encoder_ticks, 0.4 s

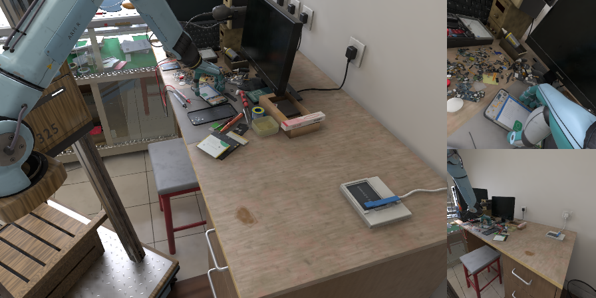R joints -81 48 7 97 -90 19 106, 325 638 19, 1 0 -100, 47 88 0, 68, tips 15 5 124, 21 89 125, 4 87 125, -12 87 122, -27 88 110. Torso joints 543. Camera 888 -310 667, -35 67 -65, 89 47 0
1131,2590,2129,3151,1023,2259,3249,68,15,5,124,21,89,125,4,87,125,-12,87,122,-27,88,110,543

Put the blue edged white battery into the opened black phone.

1136,2579,2137,3152,1049,2263,3219,67,15,6,124,21,88,125,4,87,125,-12,87,122,-28,90,109,543
